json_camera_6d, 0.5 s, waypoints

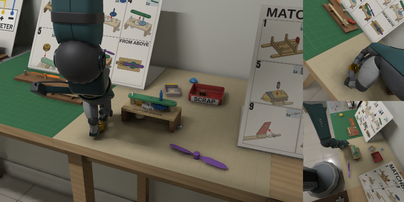R -115 64 663, -2 88 47, 15 -46 88, 9, tips 17 29 106, 18 63 108, 7 44 70. Base. Camera 364, 2 -89 -46
{"arm": {"position": [-0.115, 0.064, 0.663], "rotation": [-0.989, -0.087, 0.120, 0.146, -0.457, 0.877], "gripper": 0.009, "thumb": [0.017, 0.029, 0.106], "index": [0.018, 0.063, 0.108], "middle": [0.007, 0.044, 0.070]}, "base": [0.000, 0.000, 0.000]}

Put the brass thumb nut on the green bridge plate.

{"arm": {"position": [-0.115, 0.050, 0.656], "rotation": [-0.989, -0.086, 0.121, 0.148, -0.457, 0.877], "gripper": 0.000, "thumb": [0.017, 0.032, 0.105], "index": [0.019, 0.058, 0.107], "middle": [0.007, 0.044, 0.065]}, "base": [0.000, 0.000, 0.000]}
